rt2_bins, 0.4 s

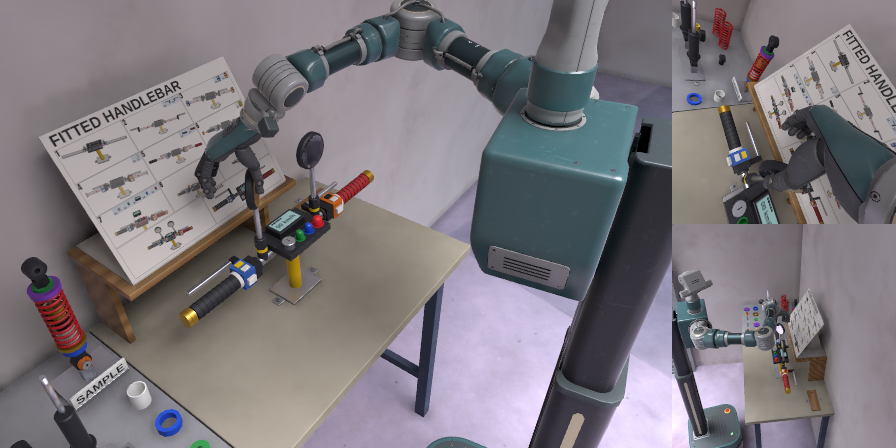R 565 48 349, 0 0 -100, 86 51 0, 74, tips 15 1 125, 21 91 126, 4 88 125, -13 90 122, -27 88 110. Base. Camera -5 695 924, 38 -69 -62, -89 -46 -3

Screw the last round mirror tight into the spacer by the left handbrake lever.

0 124 120 127 128 128 140 68 128 126 128 128 125 128 128 122 128 128 123 128 128 126 128 128 128 128
